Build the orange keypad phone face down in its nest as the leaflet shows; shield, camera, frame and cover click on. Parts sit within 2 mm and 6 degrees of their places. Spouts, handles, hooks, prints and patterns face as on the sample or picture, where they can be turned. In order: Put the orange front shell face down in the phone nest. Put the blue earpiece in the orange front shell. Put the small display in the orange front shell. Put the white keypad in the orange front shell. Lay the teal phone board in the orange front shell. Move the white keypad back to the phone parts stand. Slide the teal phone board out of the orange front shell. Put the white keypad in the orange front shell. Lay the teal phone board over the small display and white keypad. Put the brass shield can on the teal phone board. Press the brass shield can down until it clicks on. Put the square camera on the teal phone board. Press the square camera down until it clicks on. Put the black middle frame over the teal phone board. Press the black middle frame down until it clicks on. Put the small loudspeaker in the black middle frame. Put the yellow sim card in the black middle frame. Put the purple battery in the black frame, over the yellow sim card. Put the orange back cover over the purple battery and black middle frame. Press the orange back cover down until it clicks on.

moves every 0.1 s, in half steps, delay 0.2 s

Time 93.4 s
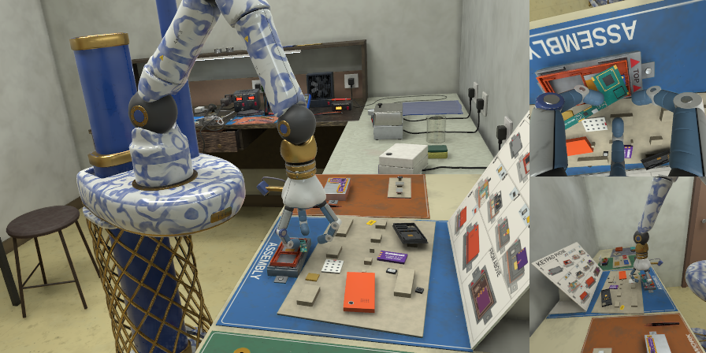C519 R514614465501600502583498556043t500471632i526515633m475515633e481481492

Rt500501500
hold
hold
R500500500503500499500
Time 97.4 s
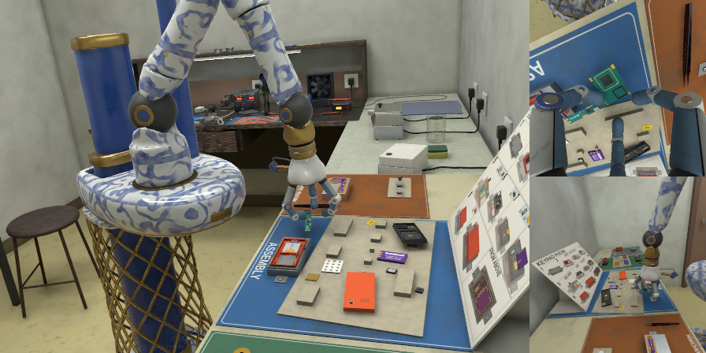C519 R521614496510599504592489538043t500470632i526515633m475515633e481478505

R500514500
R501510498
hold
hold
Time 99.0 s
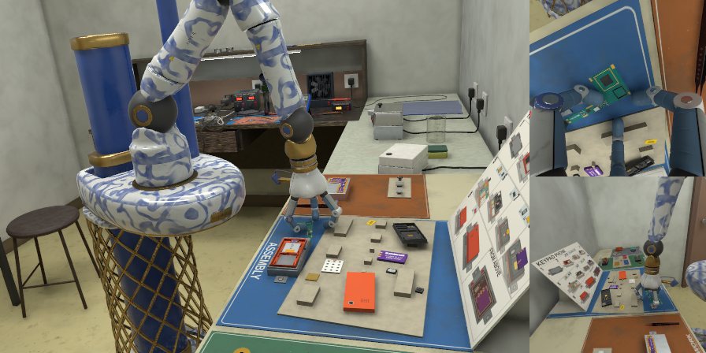C519 R521621496510599505592488537043t500470632i526515633m475515633e486482501

R496500494
R496500494
R495498497
R494496499
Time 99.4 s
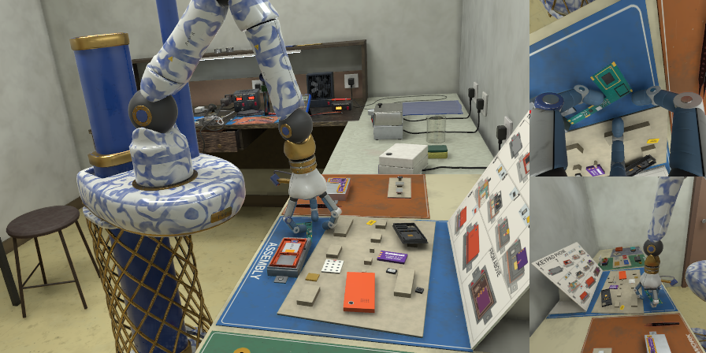C519 R520621495510599505592488537043t500470632i526515633m475515633e485482500

R496494500
R498490499
R498486499
R497482501e489488515
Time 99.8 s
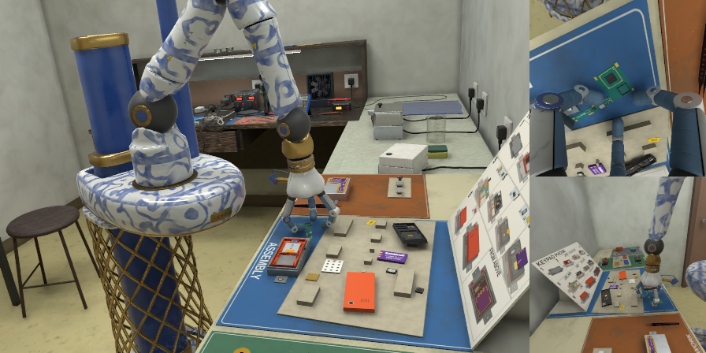C519 R519619495511599505592488537043t500470632i526515633m475515633e484481500

R500480500e488488516
R500484500e491490511
R500490500e492494507
R500494500e496498505
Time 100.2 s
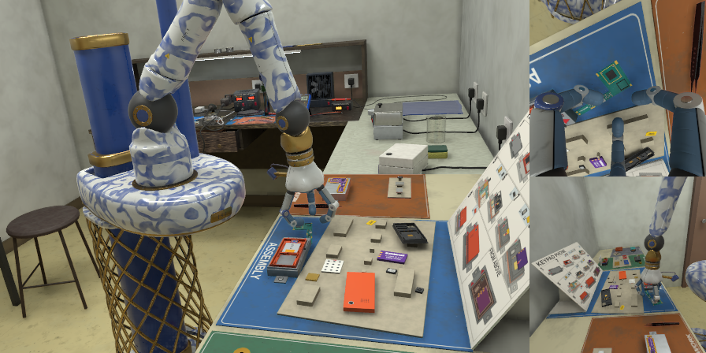C519 R519616495510599505592488537043t500470632i526515633m475515633e481478503

Re499500502
hold
hold
R501492498500498500500t500498501i502501500m498501500
R502484492500496500500
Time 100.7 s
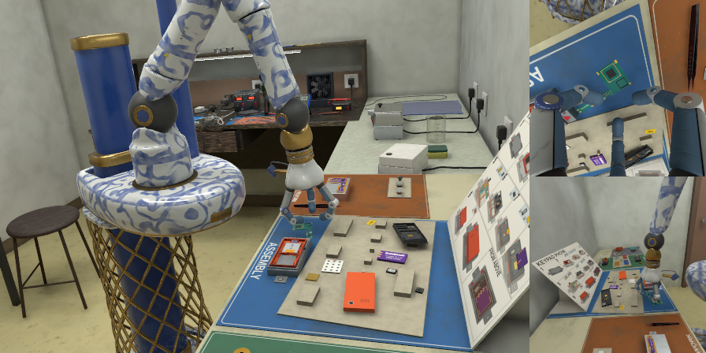C519 R519615495510599505592489537043t500470632i526515633m475515633e481478503

R503484475497488501500
R505490456497478503500
R508496435497466503500
R509498418494458504500
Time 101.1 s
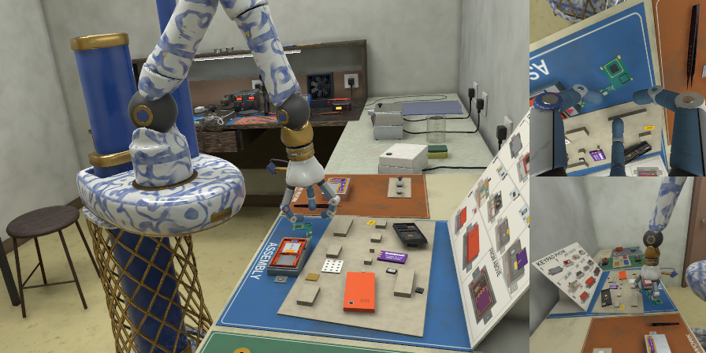C519 R520612491510599505589489544047t500468633i527516633m473516633e479477502

R510500412493454506500
R510502412493454506500
R511504410494454504500
R511506410496454505500e512526455
